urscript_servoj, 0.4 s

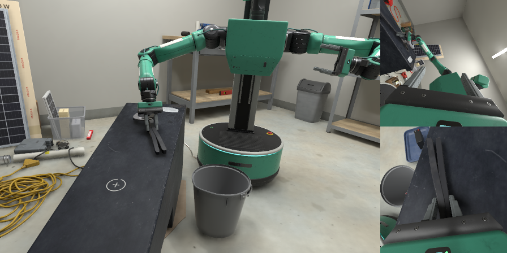R joints 35 65 -52 92 -105 49 -8, 612 -443 479, 41 25 -88, 45 -89 -4, 30. L joints 81 81 -95 113 9 66 -39, 451 259 834, -10 -98 16, -35 18 92, 92. Torso joints 337. Camera 1643 -118 874, -93 -14 -33, -16 98 6
servoj([0.6070, 1.1410, -0.9072, 1.5975, -1.8274, 0.8473, -0.1435]) # right
rq_move(186) # right
servoj([1.4154, 1.4100, -1.6544, 1.9640, 0.1565, 1.1535, -0.6779]) # left
rq_move(41) # left
set_torso([0.337])

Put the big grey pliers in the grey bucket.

servoj([0.6226, 1.1645, -0.8920, 1.6288, -1.8166, 0.8689, -0.1296]) # right
rq_move(255) # right
servoj([1.4139, 1.4109, -1.6551, 1.9642, 0.1564, 1.1545, -0.6804]) # left
